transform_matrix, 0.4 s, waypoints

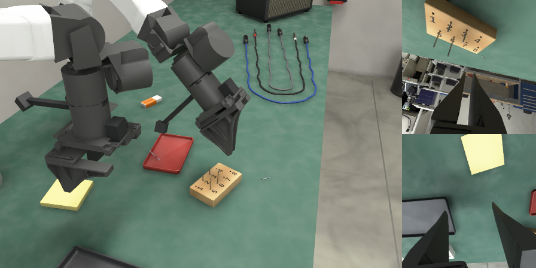R 270 13 114, 2 -3 -100, -10 99 -3, 75. L 473 211 82, 69 -8 -72, 4 100 -7, 13. Camera 632 -357 523, -29 77 -57, 93 36 1
right matrix: -0.994 -0.103 0.022 0.270 -0.104 0.994 -0.031 0.013 -0.019 -0.033 -0.999 0.114; gripper: 0.075
left matrix: -0.720 0.038 0.693 0.473 -0.023 0.997 -0.078 0.211 -0.694 -0.072 -0.717 0.082; gripper: 0.013

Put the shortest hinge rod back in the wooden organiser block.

right matrix: -0.994 -0.104 0.022 0.270 -0.104 0.994 -0.031 0.013 -0.018 -0.033 -0.999 0.114
left matrix: -0.823 -0.292 0.488 0.527 -0.297 0.952 0.069 0.232 -0.485 -0.088 -0.870 0.075; gripper: 0.012
